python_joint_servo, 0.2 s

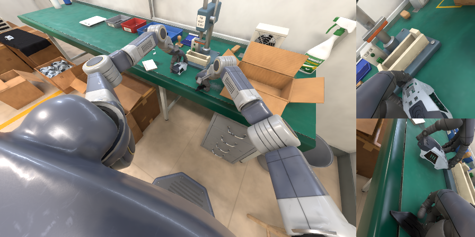R joints -25 78 -54 25 57 -56 -24, 622 210 -2, 14 -9 -99, 44 90 -2, 20, tips 16 23 107, 17 71 108, 6 43 74, -10 40 65, -22 39 59. L joints 50 85 -80 48 92 -59 -22, 664 406 39, 0 0 -100, -96 27 0, 96, tips 15 8 123, 22 -116 119, 3 -109 124, -12 -65 121, -29 -73 110. Torso joints 382. Camera 93 41 480, 46 30 -83, 54 -84 0
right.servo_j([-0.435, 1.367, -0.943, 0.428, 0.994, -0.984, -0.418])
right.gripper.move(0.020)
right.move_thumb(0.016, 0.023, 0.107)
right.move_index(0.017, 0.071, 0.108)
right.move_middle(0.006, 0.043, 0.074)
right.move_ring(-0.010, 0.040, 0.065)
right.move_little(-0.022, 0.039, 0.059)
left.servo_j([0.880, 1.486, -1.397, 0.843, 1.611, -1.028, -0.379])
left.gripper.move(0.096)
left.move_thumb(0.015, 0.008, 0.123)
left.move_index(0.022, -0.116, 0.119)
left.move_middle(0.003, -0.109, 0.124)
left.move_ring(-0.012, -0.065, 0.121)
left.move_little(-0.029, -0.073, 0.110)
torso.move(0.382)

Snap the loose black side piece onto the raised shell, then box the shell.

right.servo_j([-0.434, 1.366, -0.943, 0.428, 0.994, -0.984, -0.419])
right.gripper.move(0.014)
right.move_thumb(0.017, 0.027, 0.107)
right.move_index(0.017, 0.067, 0.108)
right.move_middle(0.006, 0.043, 0.073)
right.move_ring(-0.010, 0.040, 0.066)
right.move_little(-0.021, 0.039, 0.059)
left.gripper.move(0.090)
left.move_thumb(0.014, -0.015, 0.124)
left.move_index(0.020, -0.096, 0.125)
left.move_middle(0.005, -0.092, 0.126)
left.move_little(-0.029, -0.073, 0.111)
